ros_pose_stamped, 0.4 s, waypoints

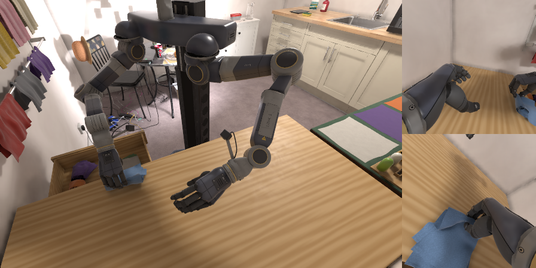R 507 130 838, 5 8 -100, 49 86 9, 0, tips 15 41 122, 21 56 125, 4 57 124, -13 53 122, -27 55 110. L 453 398 951, 35 -70 -62, -92 -13 -37, 69, tips 15 -5 125, 21 -89 125, 4 -89 126, -13 -90 122, -27 -88 110. Base. Camera 660 625 1449, -59 -44 -67, -58 82 -3
right_pose: {position: {x: 0.5075, y: 0.1304, z: 0.8382}, orientation: {x: 0.256, y: 0.965, z: 0.044, w: 0.014}}
right_gripper: {position: 0.0003}
right_thumb: {thumb_x: 0.0153, thumb_y: 0.0413, thumb_z: 0.1222}
right_index: {index_x: 0.0211, index_y: 0.0564, index_z: 0.1247}
right_middle: {middle_x: 0.0038, middle_y: 0.0568, middle_z: 0.1242}
right_ring: {ring_x: -0.0126, ring_y: 0.0529, ring_z: 0.1220}
right_little: {little_x: -0.0273, little_y: 0.0547, little_z: 0.1095}
left_pose: {position: {x: 0.4535, y: 0.3983, z: 0.9511}, orientation: {x: 0.626, y: -0.646, z: 0.416, w: 0.133}}
left_gripper: {position: 0.0694}
left_thumb: {thumb_x: 0.0146, thumb_y: -0.0046, thumb_z: 0.1246}
left_index: {index_x: 0.0214, index_y: -0.0889, index_z: 0.1255}
left_middle: {middle_x: 0.0035, middle_y: -0.0892, middle_z: 0.1256}
left_ring: {ring_x: -0.0130, ring_y: -0.0896, ring_z: 0.1219}
left_little: {little_x: -0.0271, little_y: -0.0876, little_z: 0.1096}
base: {forward: 0.0000, left: 0.0000, turn_left: 0.000}

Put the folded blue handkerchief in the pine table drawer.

right_pose: {position: {x: 0.5248, y: 0.1614, z: 0.8175}, orientation: {x: 0.257, y: 0.965, z: 0.058, w: 0.014}}
right_gripper: {position: 0.0007}
right_thumb: {thumb_x: 0.0165, thumb_y: 0.0454, thumb_z: 0.1212}
right_index: {index_x: 0.0208, index_y: 0.0525, index_z: 0.1234}
right_middle: {middle_x: 0.0039, middle_y: 0.0555, middle_z: 0.1237}
right_ring: {ring_x: -0.0126, ring_y: 0.0528, ring_z: 0.1220}
right_little: {little_x: -0.0272, little_y: 0.0547, little_z: 0.1095}
left_pose: {position: {x: 0.4533, y: 0.3981, z: 0.9511}, orientation: {x: 0.626, y: -0.645, z: 0.417, w: 0.133}}
left_gripper: {position: 0.0699}
left_thumb: {thumb_x: 0.0146, thumb_y: -0.0043, thumb_z: 0.1246}
left_index: {index_x: 0.0214, index_y: -0.0891, index_z: 0.1255}
left_middle: {middle_x: 0.0036, middle_y: -0.0894, middle_z: 0.1256}
left_ring: {ring_x: -0.0130, ring_y: -0.0898, ring_z: 0.1219}
left_little: {little_x: -0.0280, little_y: -0.0909, little_z: 0.1084}
base: {forward: 0.0001, left: 0.0000, turn_left: 0.000}
